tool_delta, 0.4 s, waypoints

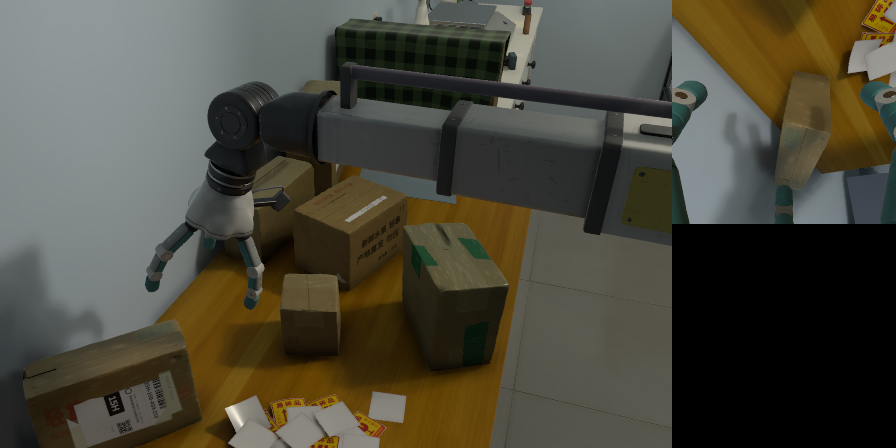R -184 509 705, -31 95 2, 9 5 -99, 134, tips 0 -75 147, 65 38 146, -65 37 147. Camera 724, 0 52 85, 100 1 0

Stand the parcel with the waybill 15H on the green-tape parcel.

R380595533481497459501t500500500i500500500m500500500
